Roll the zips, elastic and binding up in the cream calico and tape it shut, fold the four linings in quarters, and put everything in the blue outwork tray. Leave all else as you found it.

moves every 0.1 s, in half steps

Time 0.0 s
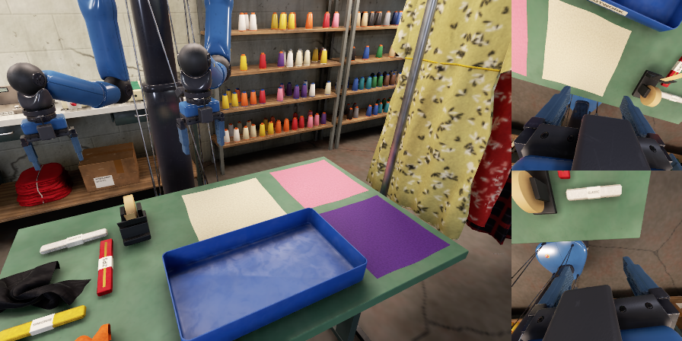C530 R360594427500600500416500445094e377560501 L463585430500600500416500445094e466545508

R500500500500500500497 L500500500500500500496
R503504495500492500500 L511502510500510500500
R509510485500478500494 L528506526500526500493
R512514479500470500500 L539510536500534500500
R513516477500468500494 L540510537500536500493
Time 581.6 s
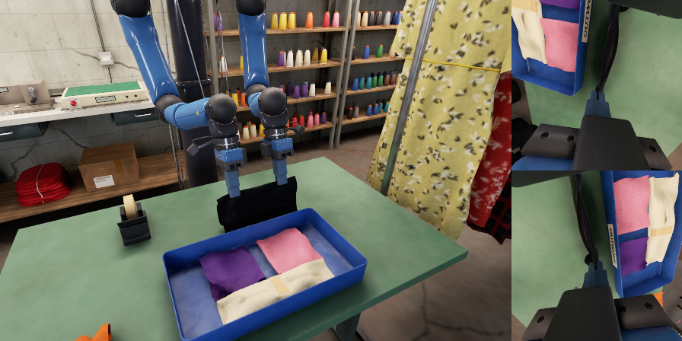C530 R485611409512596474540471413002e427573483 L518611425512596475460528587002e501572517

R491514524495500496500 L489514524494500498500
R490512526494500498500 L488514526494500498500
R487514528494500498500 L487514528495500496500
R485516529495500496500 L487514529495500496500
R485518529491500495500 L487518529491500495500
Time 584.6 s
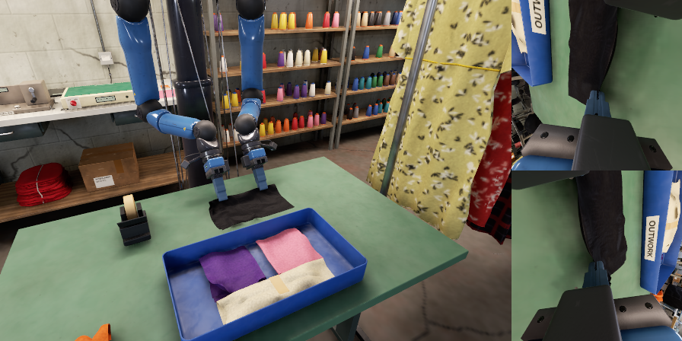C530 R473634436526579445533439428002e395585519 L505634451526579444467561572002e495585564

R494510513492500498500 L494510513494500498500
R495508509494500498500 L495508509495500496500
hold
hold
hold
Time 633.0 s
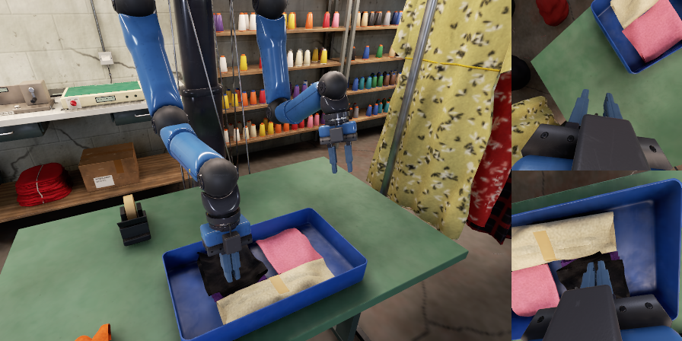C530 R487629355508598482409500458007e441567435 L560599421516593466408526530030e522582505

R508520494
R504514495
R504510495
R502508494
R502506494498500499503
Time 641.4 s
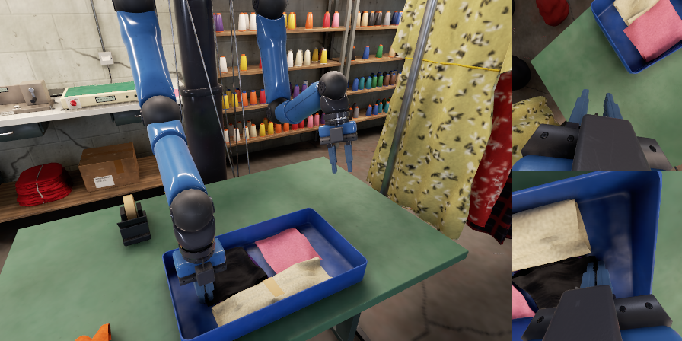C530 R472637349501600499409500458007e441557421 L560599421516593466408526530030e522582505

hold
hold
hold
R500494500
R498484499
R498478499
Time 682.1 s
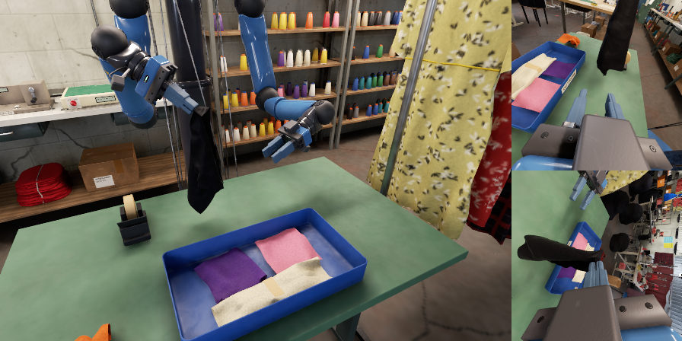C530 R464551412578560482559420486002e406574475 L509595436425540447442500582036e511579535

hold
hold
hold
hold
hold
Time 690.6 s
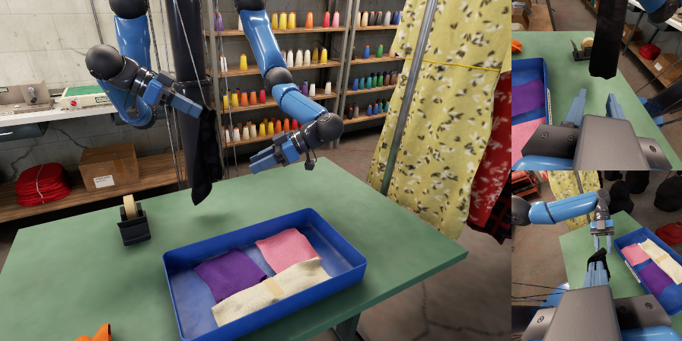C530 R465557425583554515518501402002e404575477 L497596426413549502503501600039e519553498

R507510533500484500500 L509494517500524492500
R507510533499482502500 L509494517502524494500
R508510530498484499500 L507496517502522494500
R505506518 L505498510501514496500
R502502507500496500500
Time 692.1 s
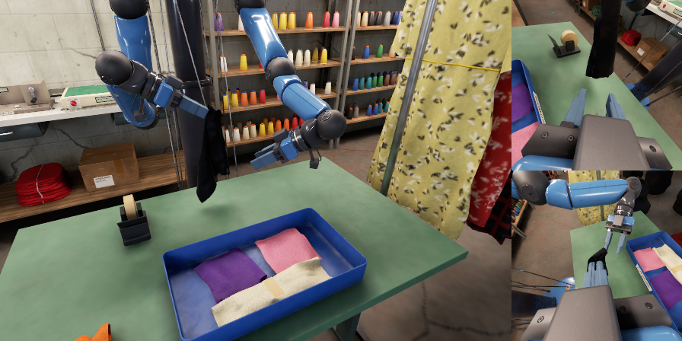C530 R467560432580554526531500405002e405576479 L499595430418554519523500597039e520545491

hold
hold
hold
hold
hold
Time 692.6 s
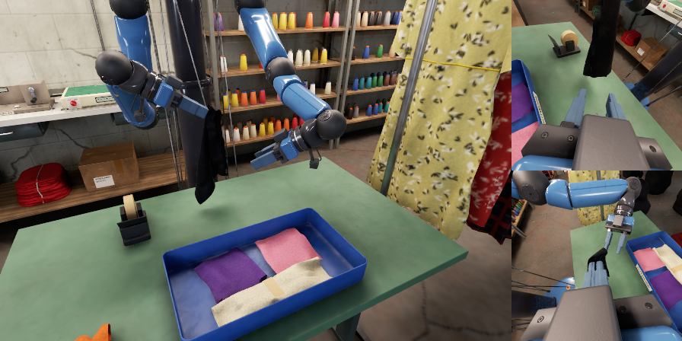C530 R467560432580554526531500405002e405576479 L499595430418554519523500597039e520545491

hold
hold
hold
hold
hold
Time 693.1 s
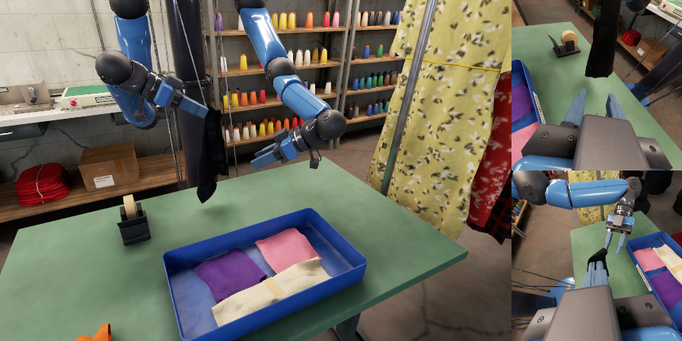C530 R467560432580554526531500405002e405576479 L499595430418554519523500597039e520545491

hold
hold
hold
hold
hold
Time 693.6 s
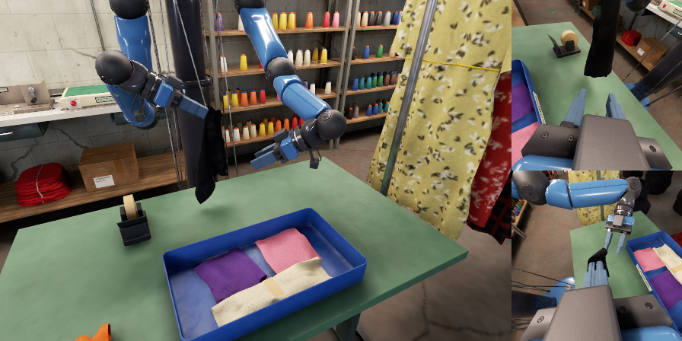C530 R467560432580554526531500405002e405576479 L499595430418554519523500597039e520545491

hold
hold
hold
hold
hold
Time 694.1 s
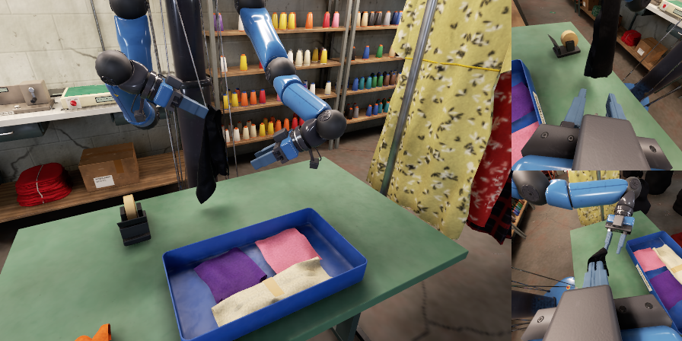C530 R467560432580554526531500405002e405576479 L499595430418554519523500597039e520545491

hold
hold
hold
hold
R499500504 L490504505501498504500
R498500508500502500500 L483510509501496509500
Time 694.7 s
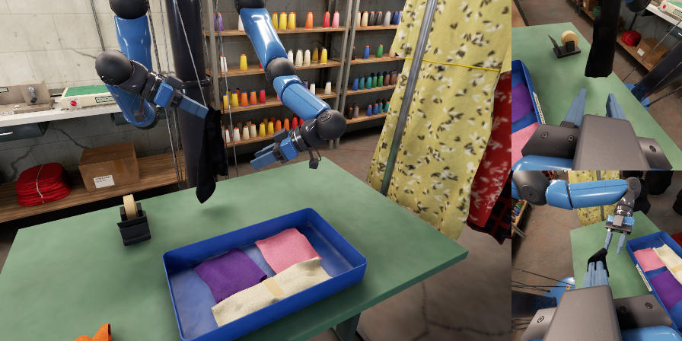C530 R467560433580554526531500405002e405577480 L498596430417553519522500598039e520546492

R497498510 L482512511501494511500
R497498510 L483510509500494513500
R497500511 L483510509502494513500
R497502510500502500500 L483510509503494511500
R497500510 L483508509503494511500
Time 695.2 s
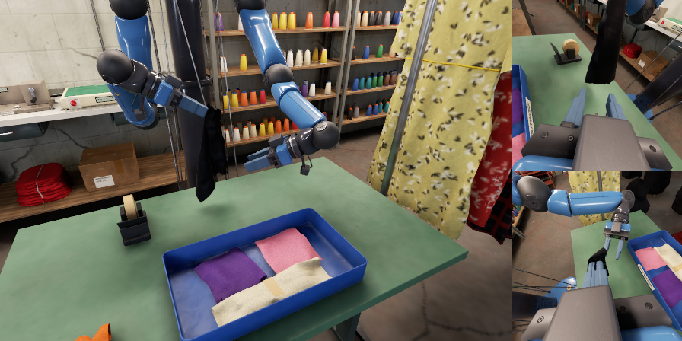C530 R466560435580554524529500404002e404578482 L493599432411543515517500599039e519551496

R497500510 L481510509502496513500
R497500510 L483510509500496513500
R497500510500502500500 L483510509501494511500
R499500510 L482510511503494511500
R499500510 L483508509503496511500
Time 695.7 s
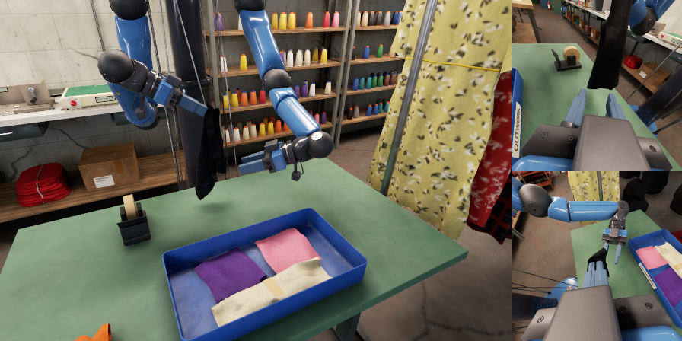C530 R465560438581554523528500404002e404579485 L488602435406532511512500599039e518555499

L490506505
L498502501499498502500
hold
hold
hold
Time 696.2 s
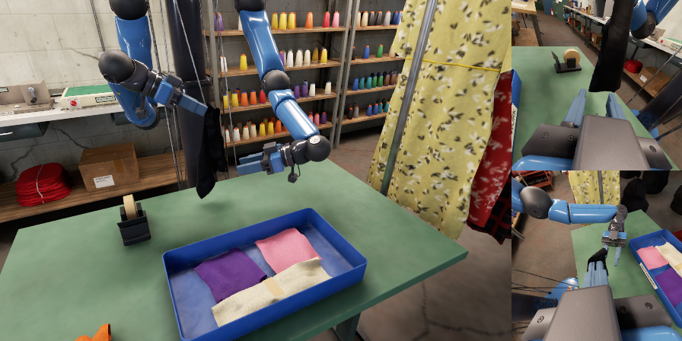C530 R465560438581554523528500404002e404579485 L487603436405529510510500599039e517556500

L500498500
hold
L500496500
hold
hold
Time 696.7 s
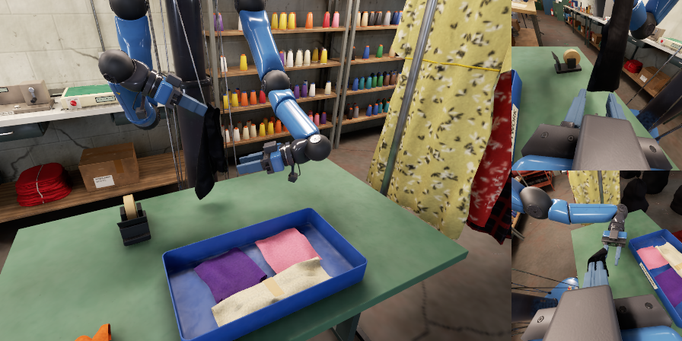C530 R465560438581554523528500404002e404579485 L487602436405529510510500599039e517557500

hold
hold
hold
hold
hold
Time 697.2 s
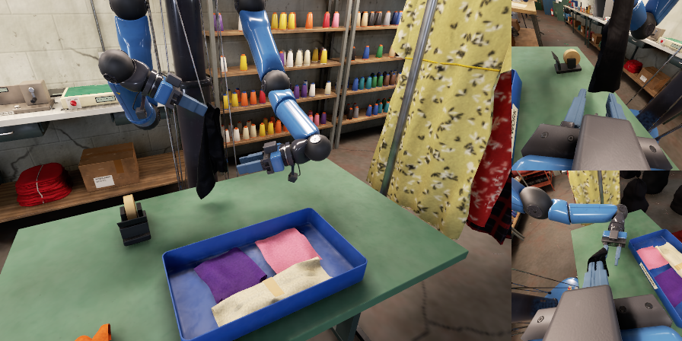C530 R465560438581554523528500404002e404579485 L487602436405529510510500599039e517557500

hold
hold
hold
hold
hold
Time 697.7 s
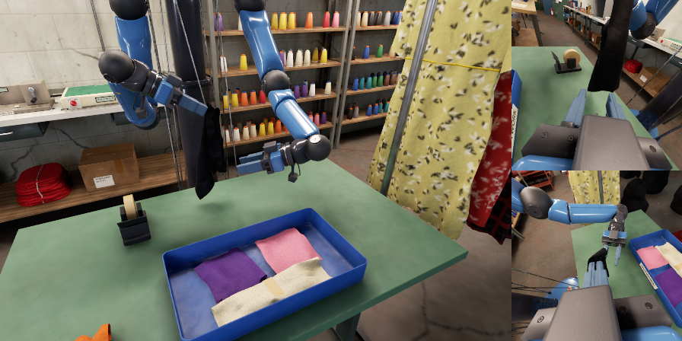C530 R465560438581554523528500404002e404579485 L487602436405529510510500599039e517557500

hold
hold
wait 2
L493504502
L486508504
L484508505
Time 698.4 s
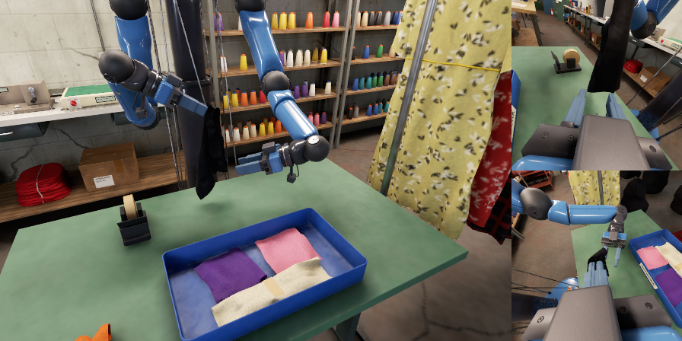C530 R465560438581554523528500404002e404579485 L486603436405529510510500599039e516557501

L486506506
L486506506
L486508506
L486508504
L486508504
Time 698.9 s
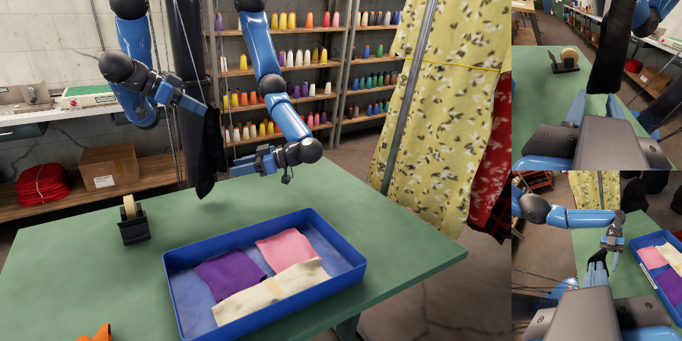C530 R465560438581554523528500404002e404579485 L482605437405529510510500599039e514560503

L491504503
L496500501
hold
hold
L496502501
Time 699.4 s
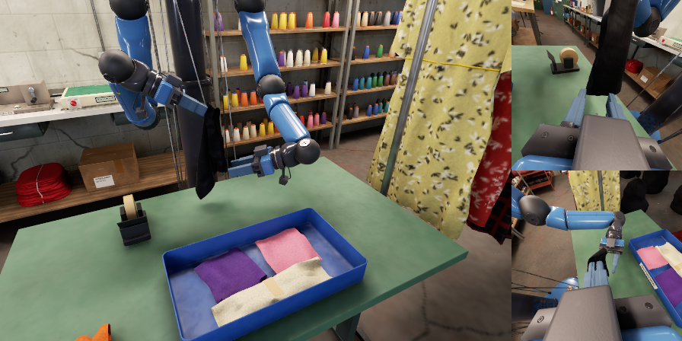C530 R465560438581554523528500404002e404579485 L480606438405529510510500599039e513561503

L489502503
L486504504
L488504505
L488504505
L486502504
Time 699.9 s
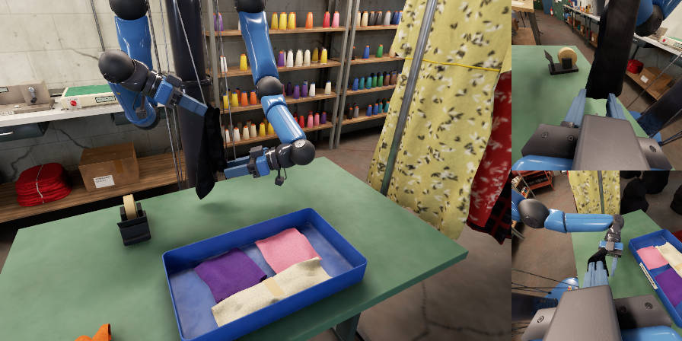C530 R465560438581554523528500404002e404579485 L477607439405529510510500599039e511562505

R502500501 L487502502
L489504503
L493502502
L498500501
hold
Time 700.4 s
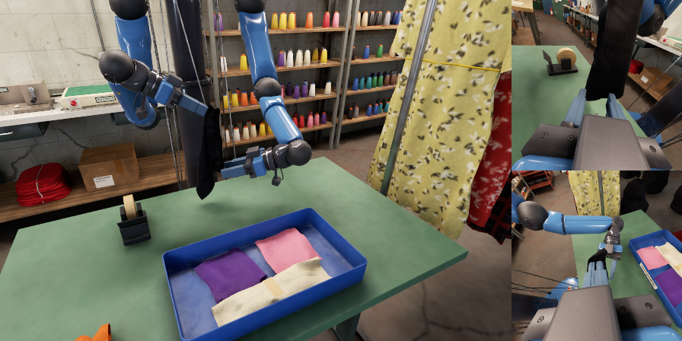C530 R465560438581554523528500404002e404579485 L475608439405529510510500599039e510564506

L500500500500500500495
hold
hold
hold
L500500500500500500495
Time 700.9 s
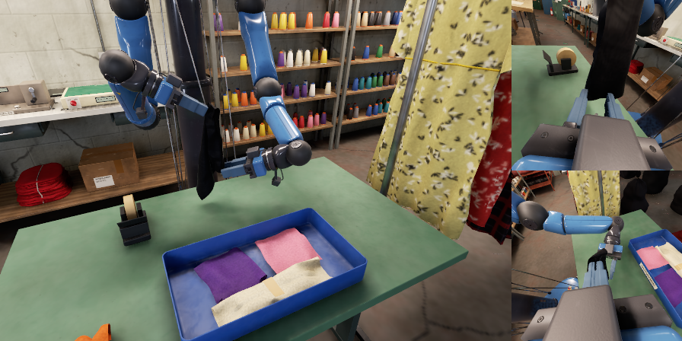C530 R465561438581554523528500404002e404579485 L475608439405529510510500599029e510564506

hold
L499498502500500500495
hold
L500500500500500500495
hold
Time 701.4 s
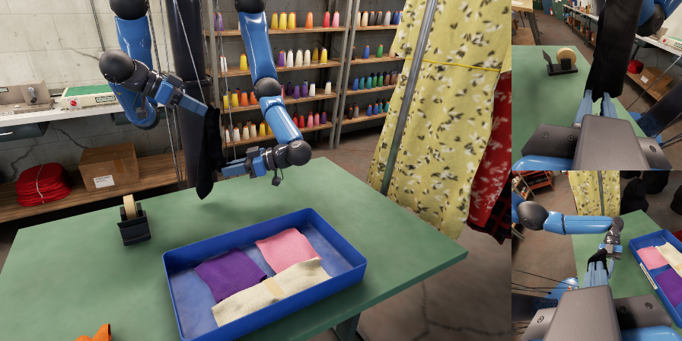C530 R465560438581554523528500404002e404579485 L475608439405529510510500599019e510564506

L500500500500500500495
hold
L499500502500500500495
hold
L500498500500500500497
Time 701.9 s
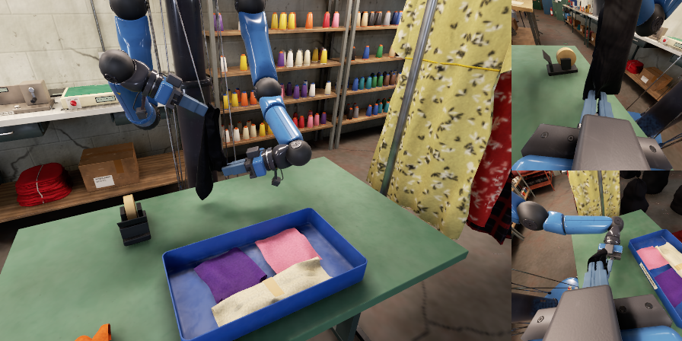C530 R465560438581554523528500404002e404579485 L475608439405529510510500599003e510564506

hold
L500500500500500500497
hold
hold
L500498500500500500504
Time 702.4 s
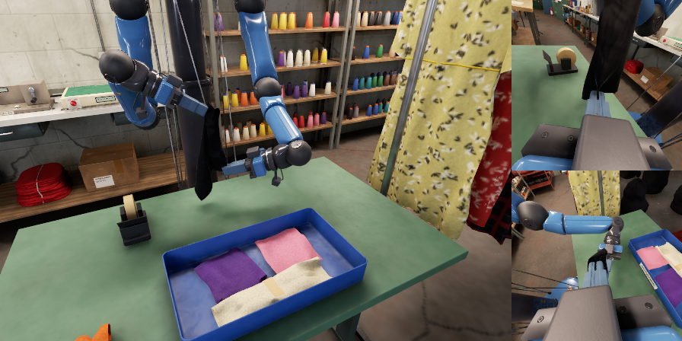C530 R465561438581554523528500404002e404579485 L475608439405529510510500599002e510564506

hold
hold
hold
hold
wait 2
R501500496496502501500 L506500500497496497500
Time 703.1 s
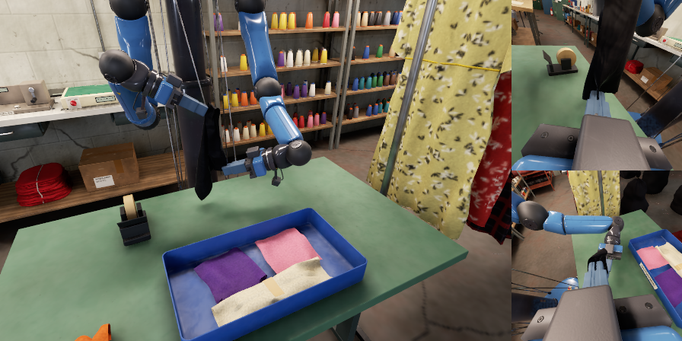C530 R465561438581555523528499404002e404579485 L475608439405530509510500600002e510563506

R502500492491504501500 L515500498496492493500
R503498490487506502500 L520498496495490490500
R502500488487506502500 L522496496493490489500
R502500486485506502500 L524496497493490489500
R503502484482506503500 L526496496493488488500
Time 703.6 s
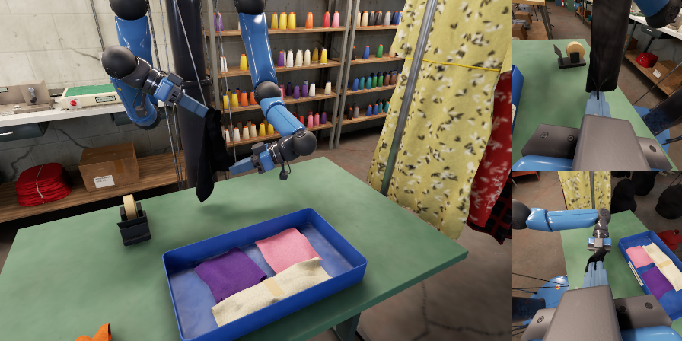C530 R466561435580558511523487403002e404579486 L481607438408539498501506600002e510568513

R503502484482506503500 L528494496491486487500
R501502482482506503500 L530492497491484487500
R500504479480508502500 L533492495492484485500
R500506479478508504500 L535490496490484484500
R500508479478508504500 L537488497490484484500
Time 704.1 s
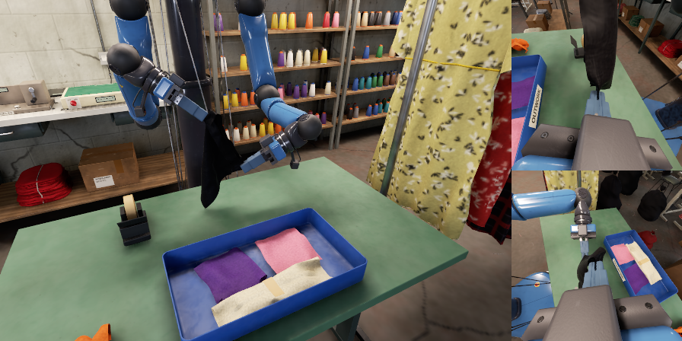C530 R466562429579561495517470406002e404580488 L490605437416551481487515598002e510573521

R501508477478508504500 L539488495491482483500
R501510475479508508500 L539484495491482483500
R499510475481508513500 L539480497491482483500
R499512475482506518500 L541478496489482482500
R501514475482506519500 L539474495489482482500
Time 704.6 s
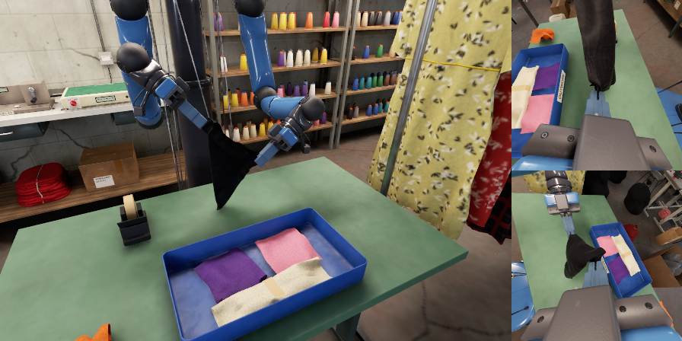C530 R466565422570568478516455412002e405580490 L501600435431562462474527593002e509577528

R501518475482506519500 L539472495493482481500
R503518476480506519500 L539470495496482478500
R505518476480508519500 L537468495500484473500
R505518476482508518500 L533468493502484471500
R507518477484506518500 L531466493504484472500
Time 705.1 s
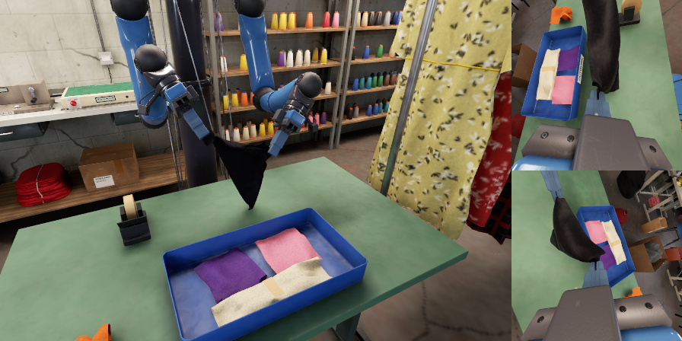C530 R468571415556574462520443420002e408580492 L512591434454575452467536587002e509578530

R510518480486504519500 L530466492504484472500
R512516481492504519500 L528464492504482472500
R512516481499504518500 L528466492504482472500
R512516481500502519500 L524468491504484472500
R513514483500502519500 L522470490504486474500
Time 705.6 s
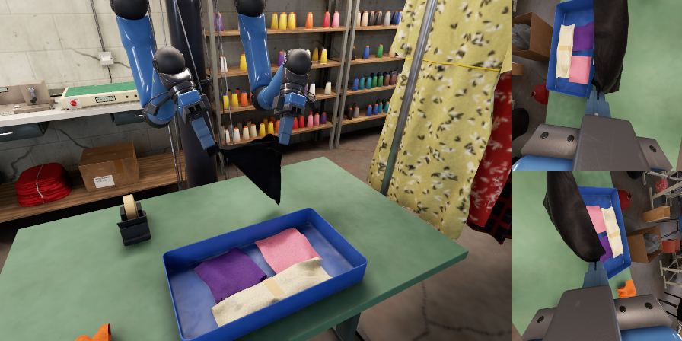C530 R471575410541580457528444422002e414579489 L519582431483585450464542583002e507576525

R513510485501502517500 L520470489503486476500
R514508488501502517500 L519472491503486476500
R514508488502502515500 L517474491503486478500
R514508488502502515500 L515478492502488480500
R512506489500502515500 L513478491502490480500
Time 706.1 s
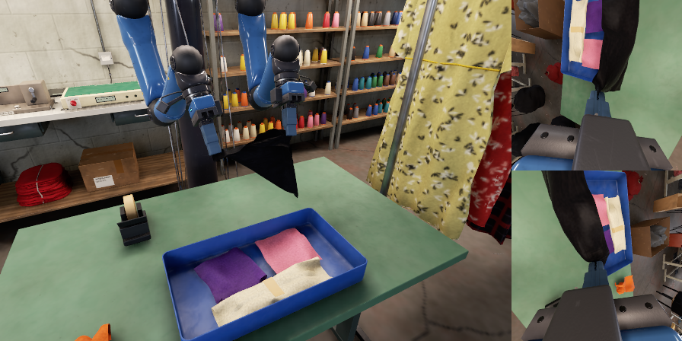C530 R475578406527586457534450421002e421575483 L524575429508587452463547580002e505573519

R511504491500502513500 L513480491504490480500
R511502493501502511500 L512484493503490484500
R511502493500502508500 L510486495502492486500
R506502495500502506500 L505492497500494492500
hold
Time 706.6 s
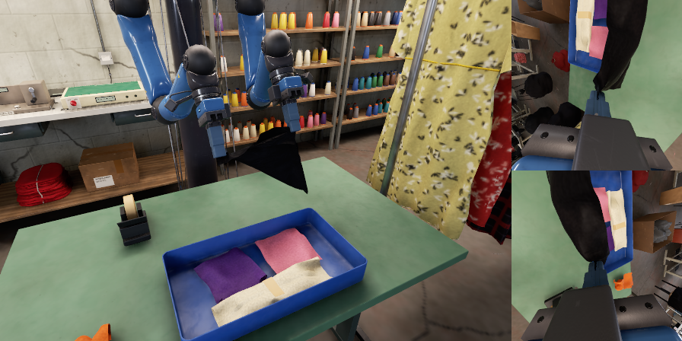C530 R478579404520588457537453420002e425573481 L526572427521587455463550578002e503571515

hold
hold
hold
hold
hold
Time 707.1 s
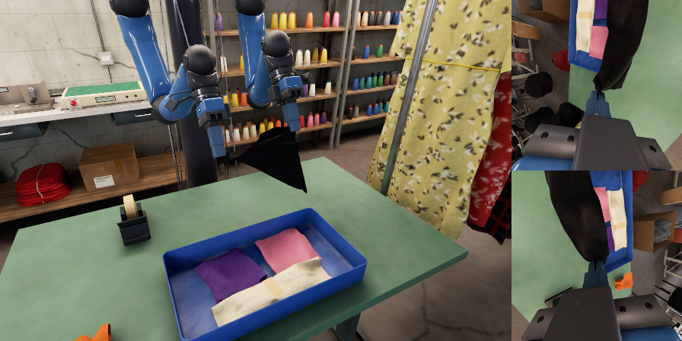C530 R478579404520588457537453420002e425572481 L526572427521587455463550578002e503571515

hold
hold
hold
hold
hold
hold
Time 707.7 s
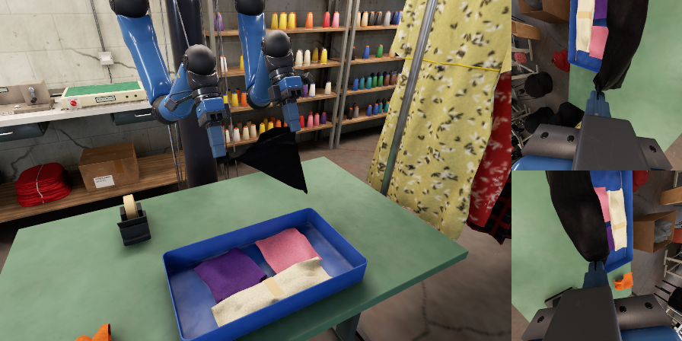C530 R478579404520588457537453420002e425572481 L526572427521587455463550578002e503571515

hold
hold
L502498501500500500509
hold
hold
hold
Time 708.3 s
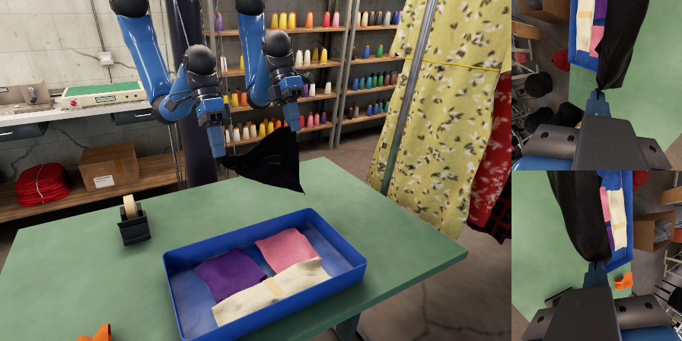C530 R478579404519588457537453420002e425572481 L526571427521587455463550578002e503571515

hold
hold
hold
L499500502
L501500502
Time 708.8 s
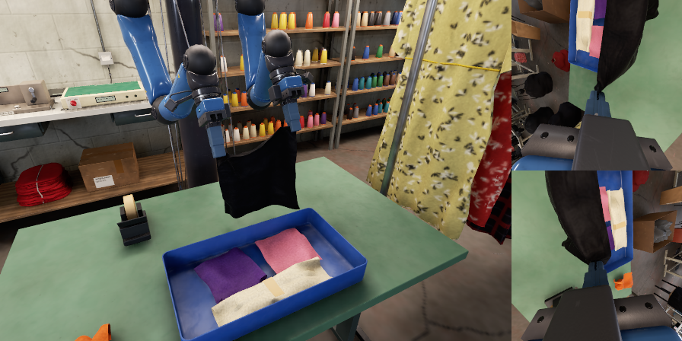C530 R478579404519588457537453420002e425572481 L526572427521587455463550578002e503571515

R499498502500498500500 L503500503
L505498504
L507498504
L509500505
L509500505
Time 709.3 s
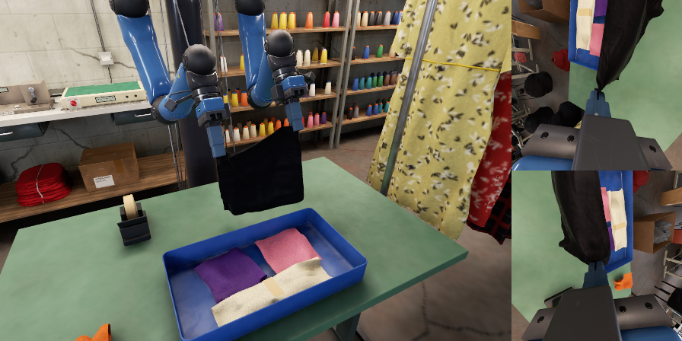C530 R478579405520588458538453420002e425573481 L528571428521587455463550578002e504571515

L509500505
L509500505
hold
hold
hold
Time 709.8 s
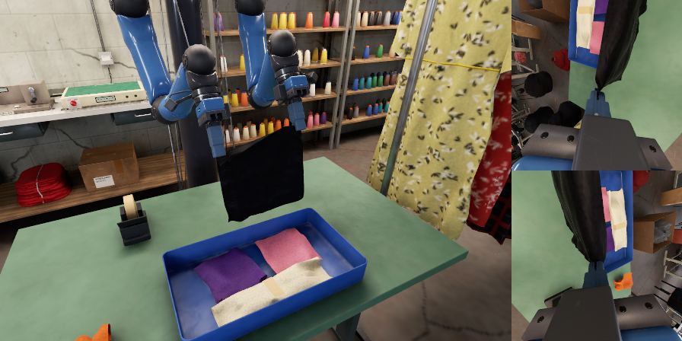C530 R478579405520588458538453420002e425573481 L530571429521587455463550578002e504572516

hold
hold
hold
hold
hold
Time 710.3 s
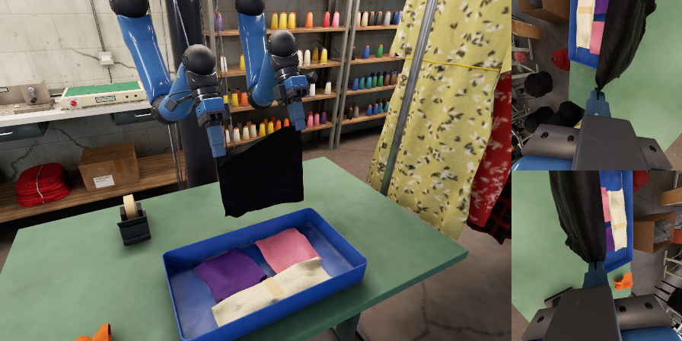C530 R478579405520588458538453420002e425573481 L530572429521587455463550578002e504572516

hold
hold
hold
hold
R500500500
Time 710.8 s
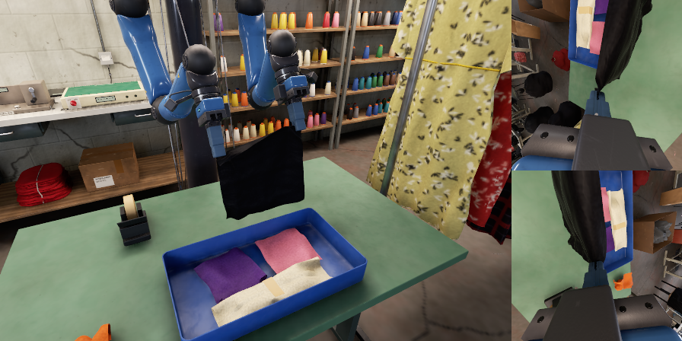C530 R478579405520588458538453420002e425573481 L530572429521587455463550578002e504572516

hold
hold
hold
hold
hold
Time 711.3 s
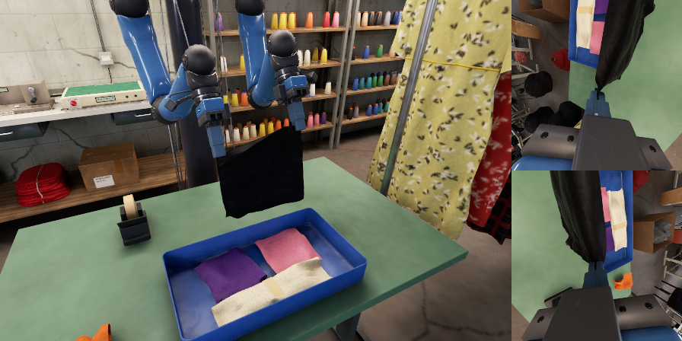C530 R478579405520588458538453420002e425573481 L530572429521587455463550578002e504572516

hold
hold
hold
hold
R511502476 L509500476500500500504
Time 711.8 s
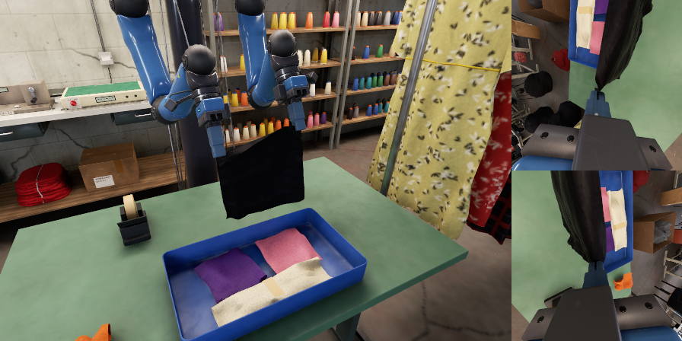C530 R478579404520588458538453420002e425573481 L530572428521587455463550578002e504572516

R520506456 L518504455
R519510458 L518508455
R513516471 L513514471
R505524489 L505520489
R499530504 L497528503
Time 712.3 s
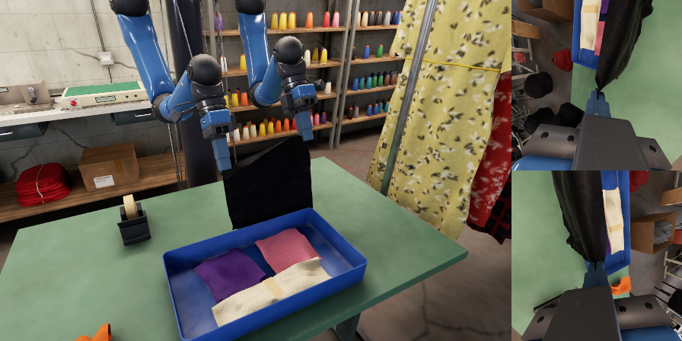C530 R482584396520589458538453420002e427570476 L533576420521587455463550578002e506568511

R495534511 L495536511
R494536513 L493538515
R492532519 L490532518
R489526524498500499500 L489526524
R484520533 L486522533
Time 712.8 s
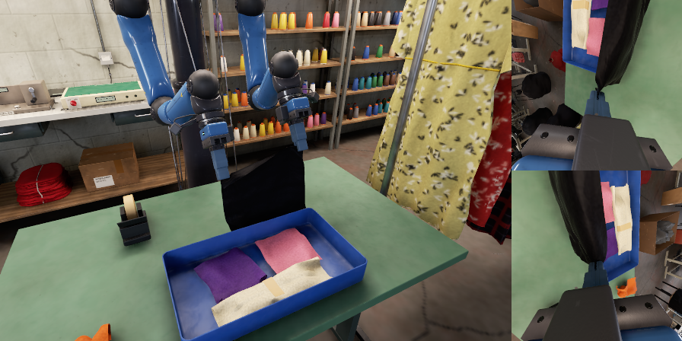C530 R479593401520588457537453420002e423574482 L531585425521587455463550578002e504573519

R481516540498500499500 L481518542
R481516542 L478516545
R481518540 L480518544
R483520537498500499500 L482524538
R486524531 L483526535
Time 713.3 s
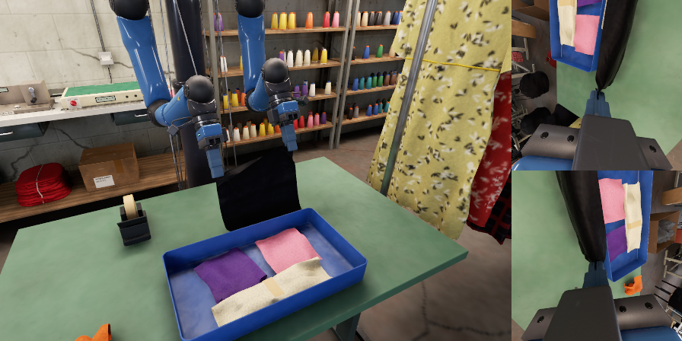C530 R474598412521587455537451421002e416579493 L526591437521587454463550578002e500579530

R487526529498500499500 L484528533
R487524529 L484528533498500499500
R484524531498500499500 L486530533
R484526531 L486530533
R487528529499500498500 L484530533
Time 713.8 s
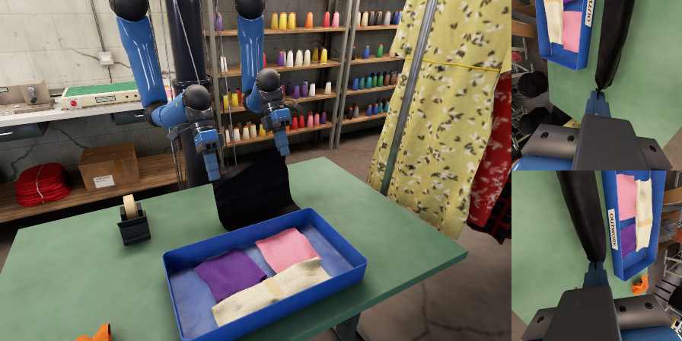C530 R470605420521586454536450422002e409583502 L521599446521586454463551578002e498583543

R487528528 L484532533498500499500
R487528528498500499500 L486534533
R487528529496500499500 L485534535498500499500
R487530529 L483534535499500498500
R487530529498500499500 L483536535
